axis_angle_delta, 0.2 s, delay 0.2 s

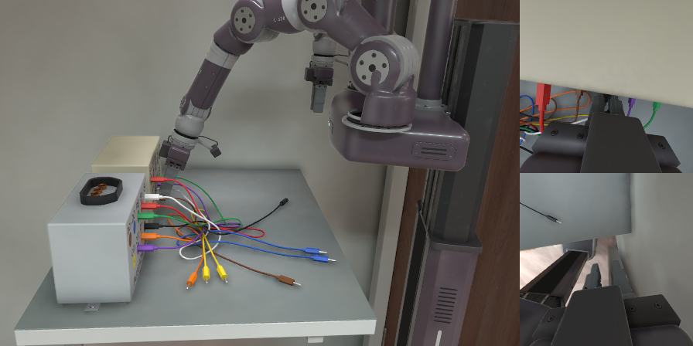R 195 -312 233, 4 2 -100, 29 -96 -1, 25. L 549 19 67, 33 10 -94, 27 -96 -1, 12. Base. Camera 131 1083 524, 15 -93 -34, -98 -18 4

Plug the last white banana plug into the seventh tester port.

right position: 0.1 0.1 0.0; rotation: -0.40 0.89 0.19 0.1
left position: 1.7 0.4 0.6; rotation: 0.13 -0.97 0.22 2.0; gripper: 0.0
base: 0.0 0.0 0.0
